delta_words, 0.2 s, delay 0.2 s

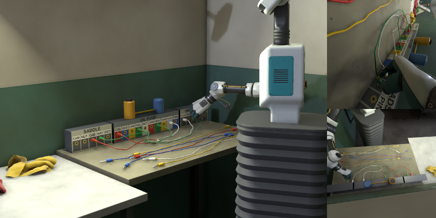R 171 568 2536, -37 71 60, -71 20 -67, 2, tips 15 34 125, 16 59 126, 7 44 66, -10 41 59, -22 40 53. Base. Camera 1442, 0 20 98, 100 1 0

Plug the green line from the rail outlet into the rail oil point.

R left 1 up 1 away 2 tipaway 0 close 2t502523491i504476490m500500498r500501499l500501499
